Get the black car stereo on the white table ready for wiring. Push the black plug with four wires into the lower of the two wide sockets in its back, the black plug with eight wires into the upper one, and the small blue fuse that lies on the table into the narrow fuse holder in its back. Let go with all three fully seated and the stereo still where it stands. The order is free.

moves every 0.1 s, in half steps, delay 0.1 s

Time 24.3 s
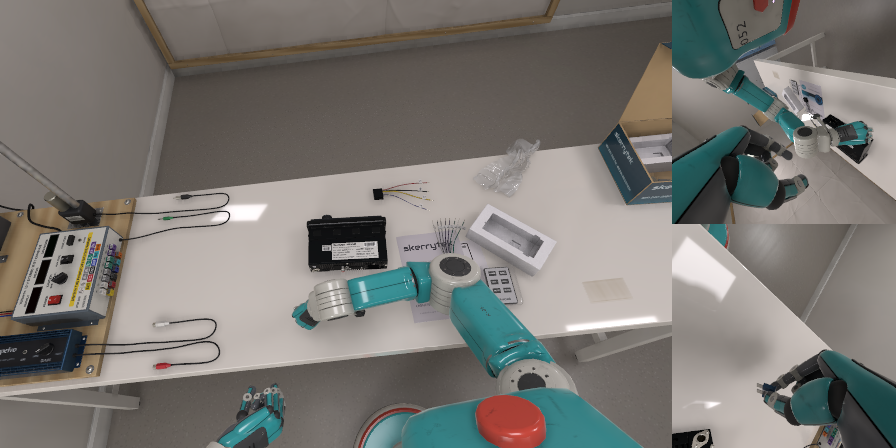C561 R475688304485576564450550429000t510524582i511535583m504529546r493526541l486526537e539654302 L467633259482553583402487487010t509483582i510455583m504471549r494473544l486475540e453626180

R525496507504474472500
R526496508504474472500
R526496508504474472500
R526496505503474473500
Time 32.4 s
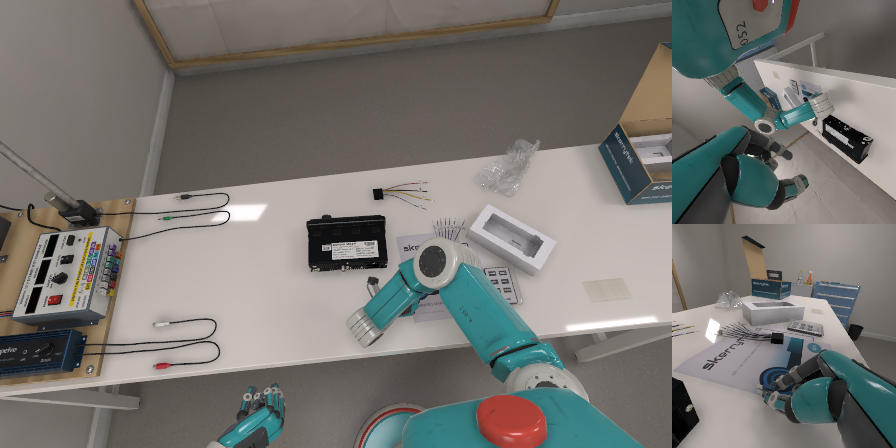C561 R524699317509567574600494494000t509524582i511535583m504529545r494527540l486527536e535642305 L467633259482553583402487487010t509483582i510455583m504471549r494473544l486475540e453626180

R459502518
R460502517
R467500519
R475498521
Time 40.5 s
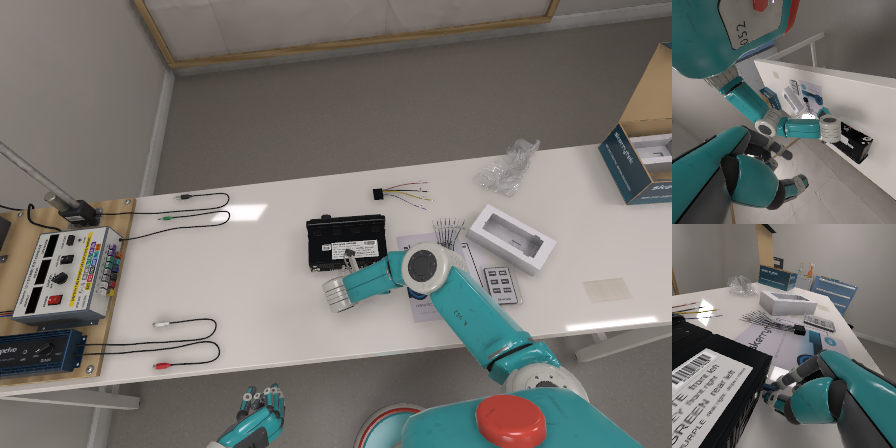C561 R513699327509578562600496491000t510524582i511535583m504529545r494527540l486527536e530642303 L467633259482553583402487487010t509483582i510455583m504471549r494473544l486475540e453626180

hold
hold
hold
Rt502513496i502489496
Rt503518492i503483492m500500499r500500499l500500499
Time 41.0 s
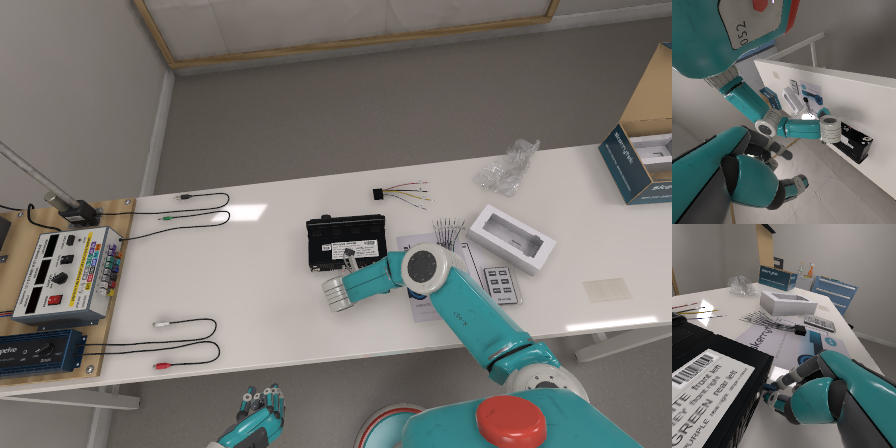C561 R513699328509578562600496491000t510525582i511535583m504529545r494527540l486527536e530642303 L467633259482553583402487487010t509483582i510455583m504471549r494473544l486475540e453626180

Rt503519491i504481491m500500498r500500498
Rl500500499
R504498499m500500498r500500498l500500499
Rr500501499
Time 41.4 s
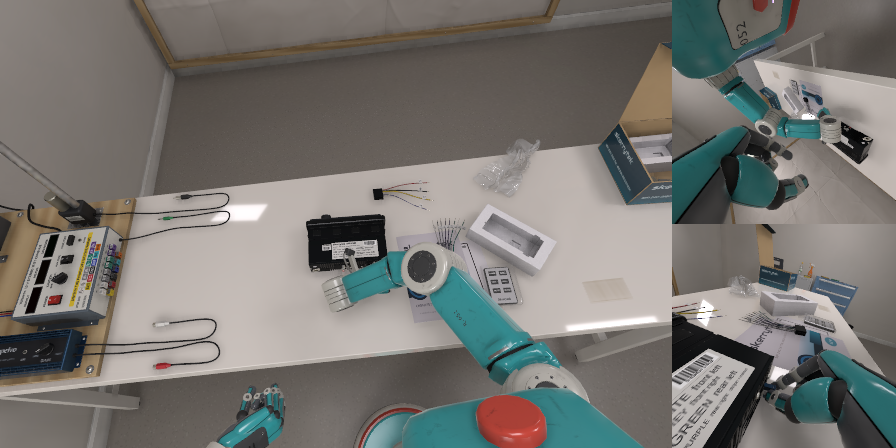C561 R513699328509578562600496491000t510526582i511535583m504529543r494527539l486527535e530642303 L467633259482553583402487487010t509483582i510455583m504471549r494473544l486475540e453626180

hold
R504498499
hold
hold
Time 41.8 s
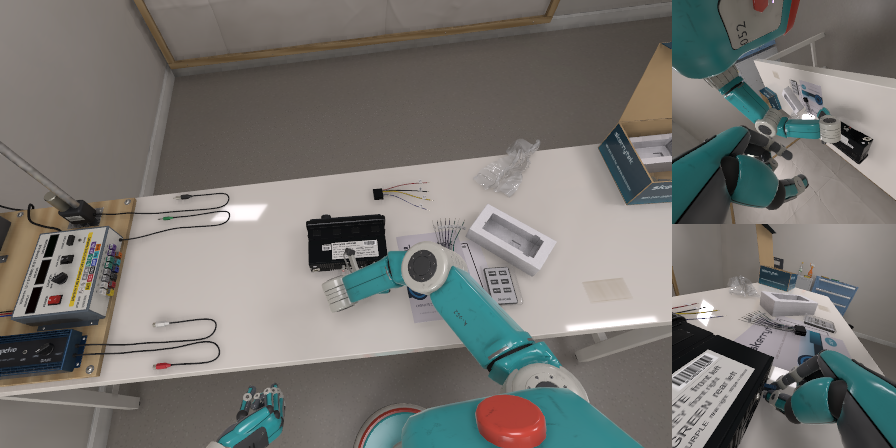C561 R513699328509578562600496491000t509526582i511535583m504529542r494528538l486527534e530642303 L467633259482553583402487487010t509483582i510455583m504471549r494473544l486475540e453626180

R504500499
hold
R504498499
R504498499
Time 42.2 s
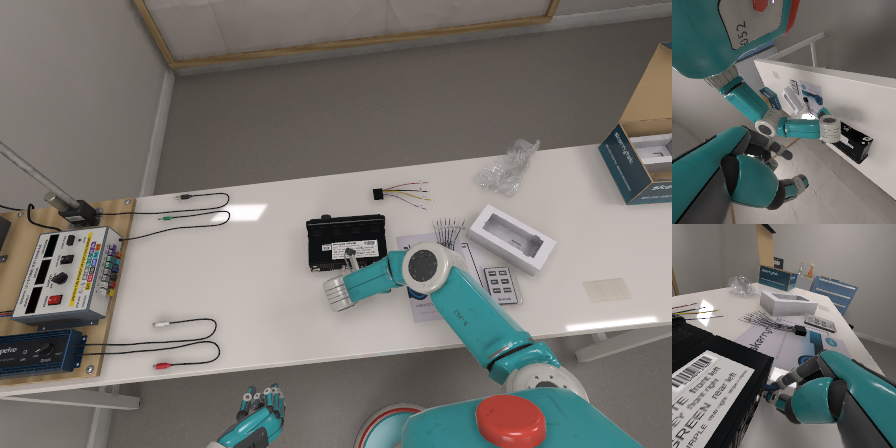C561 R513699328509578562600496491000t509526582i511535583m504529542r494528538l486527534e531642303 L467633259482553583402487487010t509483582i510455583m504471549r494473544l486475540e453626180

hold
Rt506518492m500501499r500501499l500501499
hold
hold
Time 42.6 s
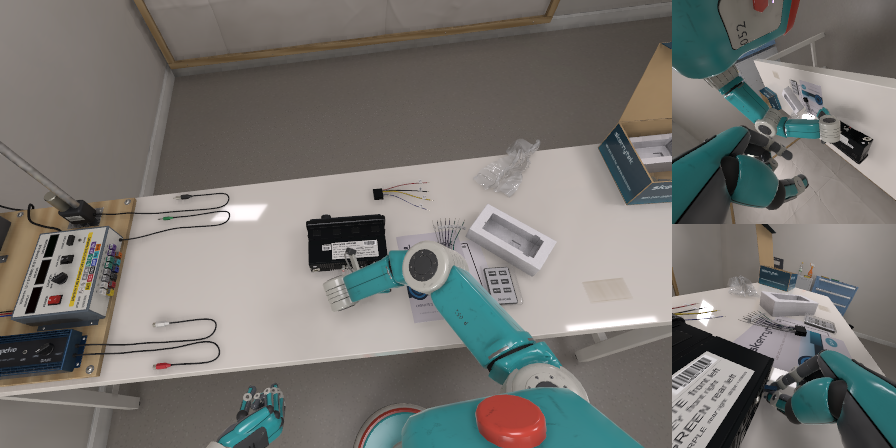C561 R513699328509578562600496491000t508526582i511535583m504529542r494528538l486527534e531642303 L467633259482553583402487487010t509483582i510455583m504471549r494473544l486475540e453626180

R501500494503500500500t506515493i503485493
R501500492508500501500t505513495i502487495
R502500489513500501500t505511496i502489496
R501500487513500501500t504510496i501490496m500500501
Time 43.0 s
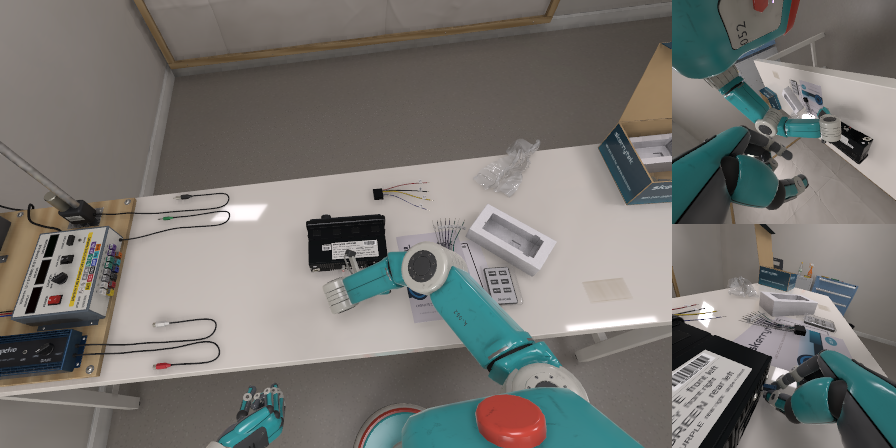C561 R513699327509576564600496491000t510526582i511535583m504530541r494529537l485528533e530642303 L467633259482553583402487487010t509483582i510455583m504471549r494473544l486475540e453626180

R502500489510500500500t503509497m500499501r500499501l500500501
R502500493506500501500t502509497i500491497
R502500496503500500500t501509497i501494498m500499501l501499501
Rt500509497i501495498m500500502r500500501
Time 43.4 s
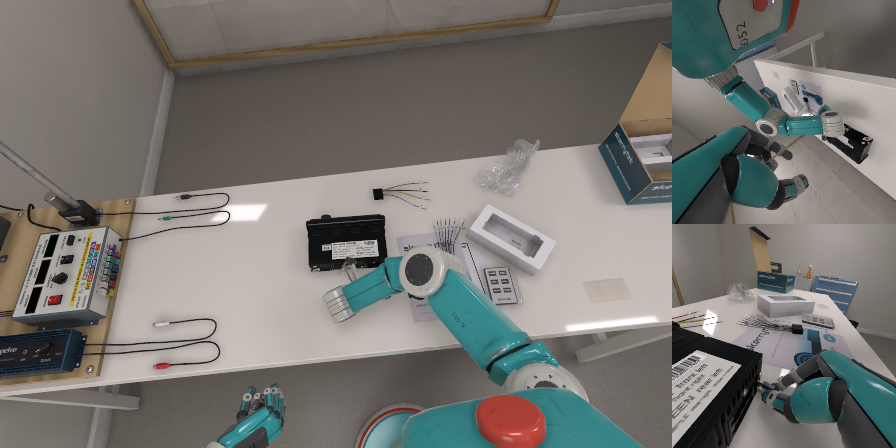C561 R513700326509571570600497491000t512524583i511534583m504529542r494528538l485528534e529643302 L467633259482553583402487487010t509483582i510455583m504471549r494473544l486475540e453626180

R503498498l500499501
Rl500500501
Rr500500501
Rt500508497
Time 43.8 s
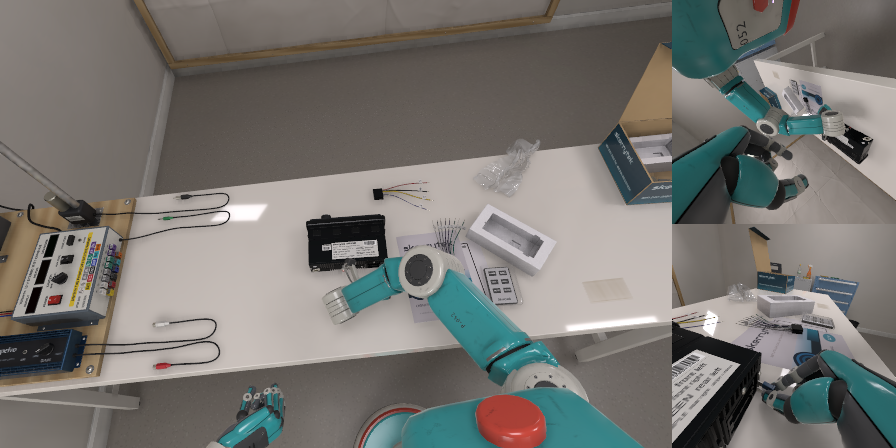C561 R513700325509571570600497491000t512524582i511534583m504529544r494528539l486527535e529643302 L467633259482553583402487487010t509483582i510455583m504471549r494473544l486475540e453626180

R503498500493494498500m500500501
R504496502485486496500
R504494502482482496500
R504496502482482496500
